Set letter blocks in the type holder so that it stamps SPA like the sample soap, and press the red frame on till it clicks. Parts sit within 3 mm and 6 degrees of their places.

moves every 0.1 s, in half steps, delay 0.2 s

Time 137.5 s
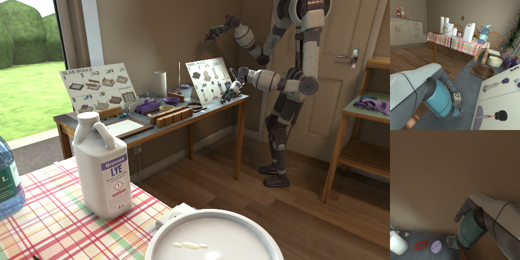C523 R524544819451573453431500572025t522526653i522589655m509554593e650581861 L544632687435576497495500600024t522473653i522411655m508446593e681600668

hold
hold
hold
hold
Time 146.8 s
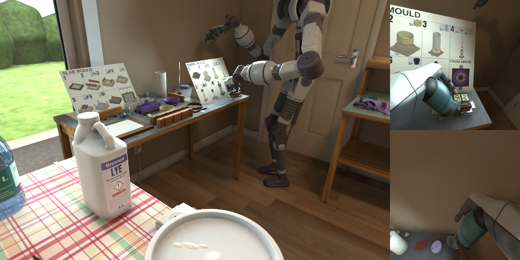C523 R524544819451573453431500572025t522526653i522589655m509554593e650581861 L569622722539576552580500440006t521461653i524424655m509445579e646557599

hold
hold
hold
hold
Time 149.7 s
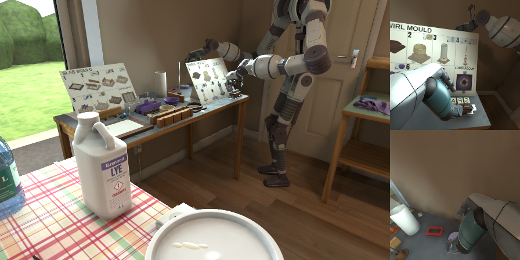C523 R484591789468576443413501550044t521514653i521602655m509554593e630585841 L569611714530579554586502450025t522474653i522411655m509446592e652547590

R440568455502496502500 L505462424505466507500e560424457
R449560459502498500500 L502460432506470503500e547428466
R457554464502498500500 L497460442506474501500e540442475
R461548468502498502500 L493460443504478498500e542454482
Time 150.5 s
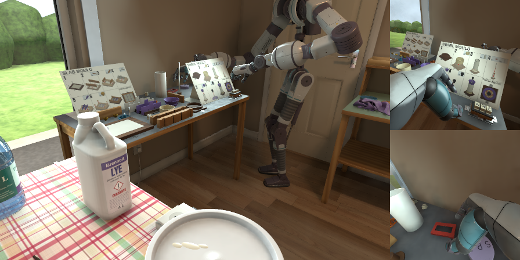C523 R462617771473576442410501543044t521514653i521602655m509554593e612583824 L568596685500577563599507491025t522474653i522411655m509446593e674519575

R483522488502498500500 L484480434501476492500
L490488449500482496500
L497496468500488498500
R502500500 L499498486
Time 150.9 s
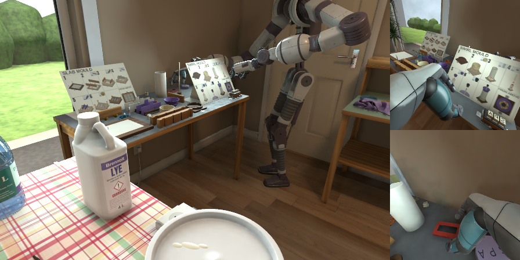C523 R456624767474577441409500541044t521514653i521602655m509554593e607580819 L564589670493576564600501509025t522474653i522411655m509446593e680510573

L498500496
hold
hold
R498500500
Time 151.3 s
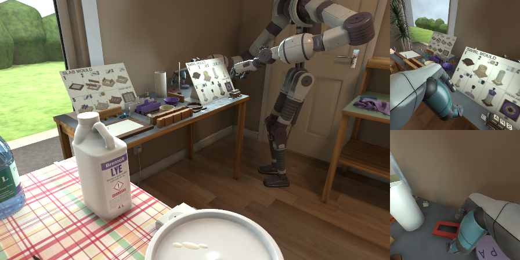C523 R457624767474577441409500541044t521514653i521602655m509554593e607580819 L563589666490576564599500515025t522474653i522411655m509446593e684510574

R496502498 L502500500
R494506497
R492508497
R492508497498500500500
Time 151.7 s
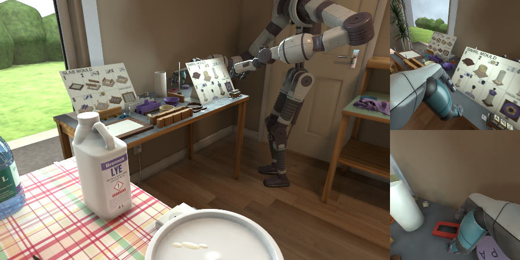C523 R456625767474577441409500541044t521514653i521602655m509554593e606580819 L563589666490576564599500515025t522474653i522411655m509446593e684511574

R492506495
R492508497500500498500
R492506497
R492508497
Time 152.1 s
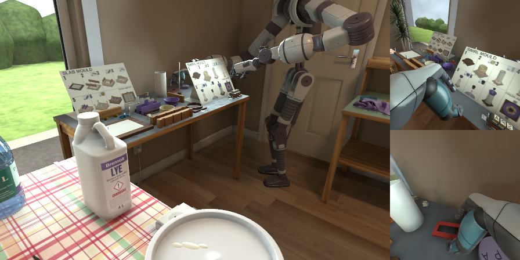C523 R454627766474576441409501541044t521514653i521602655m509554593e605579818 L563589666490576564599500515025t522474653i522411655m509446593e684511574

R494508495
R492506495
R494506495498500500500
R494506495
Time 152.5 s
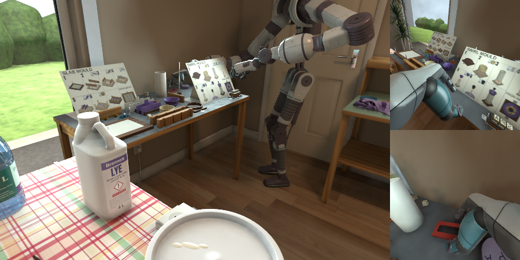C523 R453628765475577441409501541044t521514653i521602655m509554593e603578816 L563589666490576564599500515025t522474653i522411655m509446593e684511574

R495506494
R495506492
R497508492
R497506492
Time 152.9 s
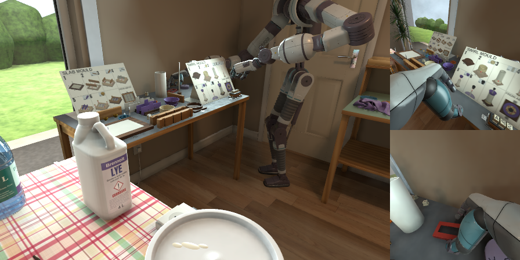C523 R451629764475576440409502541044t521514653i521602655m509554593e601577815 L563589666490576564599500515025t522474653i522411655m509446593e684511574

R497504492
R497506494
R497508494
R496508496
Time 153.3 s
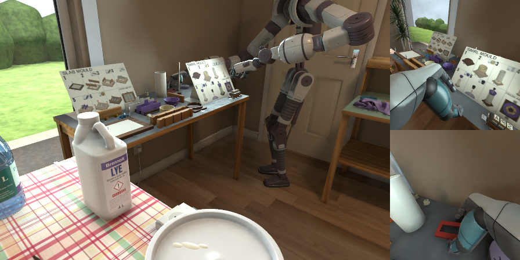C523 R451631762475576440409502541044t521514653i521602655m509554593e600577813 L563589666490576564599500515025t522474653i522411655m509446593e684511574

R500500500
hold
hold
hold
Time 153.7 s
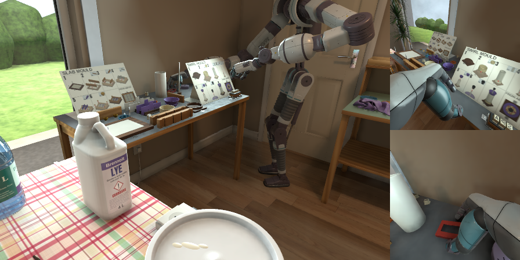C523 R450632761474576440409501541044t521514653i522602655m509554593e599577812 L563589666490576564599500515025t522474653i522411655m509446593e684511574

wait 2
R498500500t500504500i499499500
R498500498t500507500i500496500
Ri500495500
R500502500t500504500i500495500
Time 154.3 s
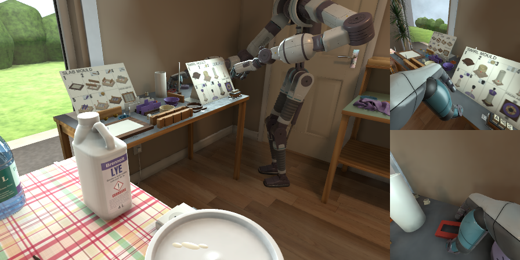C523 R450632761475576440409501541041t521516653i521601655m509554593e599577812 L563589666490576564599500515025t522474653i522411655m509446593e684511574

R500502500t500503500i500495500
Rt500503500i500495500
Rt500503500i500494500
Rt500504500i500494500
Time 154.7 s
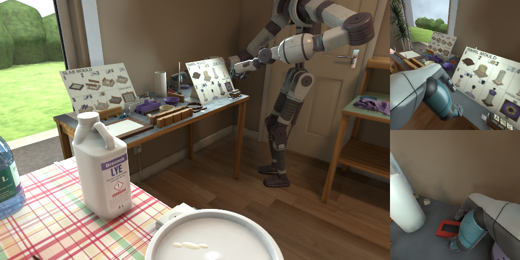C523 R450632761474576440409501541033t521522653i521596655m509554593e599577812 L563589666490576564599500515025t522474653i522411655m509446593e684511574

R500504500t500504500i501494500
Rt500501499i500497499
Rt500504499i500495499m500500497
Ri500495499m500499496
R500504500t500505500m500500496
